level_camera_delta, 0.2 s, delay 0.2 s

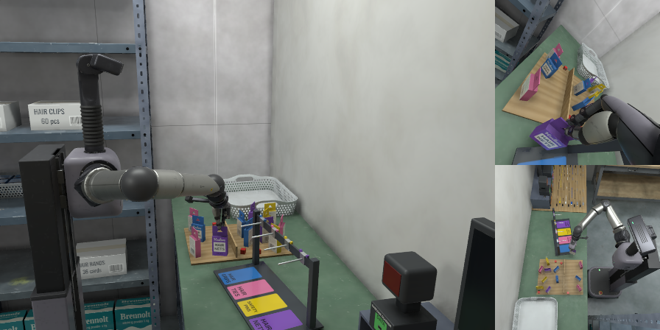R -89 557 1292, 1 100 0, 24 -1 97, 0, tips 13 32 105, 20 42 105, 6 43 106, -9 34 50. Base. Camera 721, 0 26 97, 100 -1 0

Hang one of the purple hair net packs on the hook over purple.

R542482368500547501501t501511497i499499499m499495498r500500499
